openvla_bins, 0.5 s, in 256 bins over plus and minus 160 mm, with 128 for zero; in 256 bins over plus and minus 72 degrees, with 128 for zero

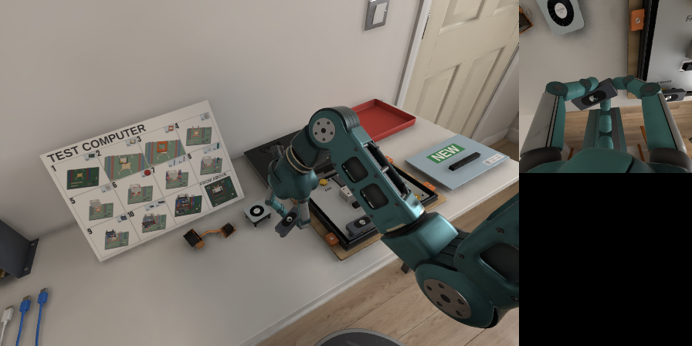R 81 94 571, 13 73 67, 97 4 -24, 26, tips 0 -22 151, 18 10 151, -19 11 152. Base. Camera 559, -13 -73 -67

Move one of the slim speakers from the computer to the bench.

79 172 150 127 122 123 20 128 128 128 128 128 128 127 128 128 128 128 128
